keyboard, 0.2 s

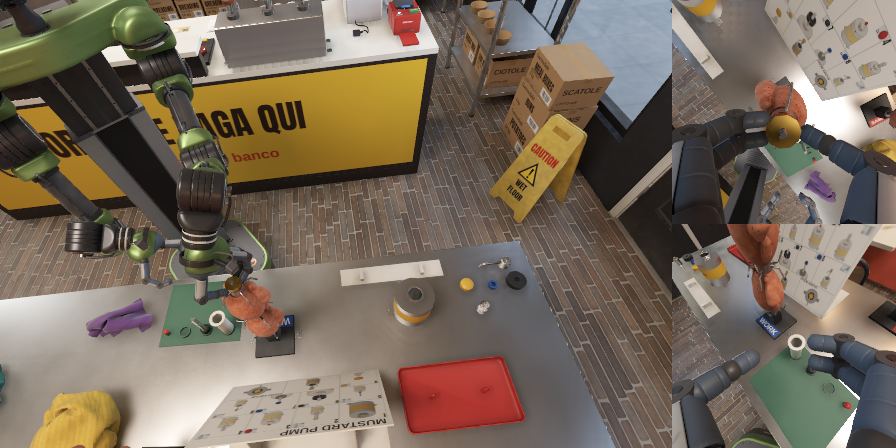R -478 766 387, 65 61 -44, -56 0 -83, 46, tips 0 -32 130, 12 31 130, -12 31 130. L -273 645 293, 17 98 -12, -57 0 -82, 28, tips 0 23 130, 12 -22 131, -12 -22 131. Base. Camera 1830, -7 82 57, 100 8 0

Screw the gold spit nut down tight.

R> x1 L> x19 thumb 0 -14 -8 index 0 10 -5 middle 0 10 -5
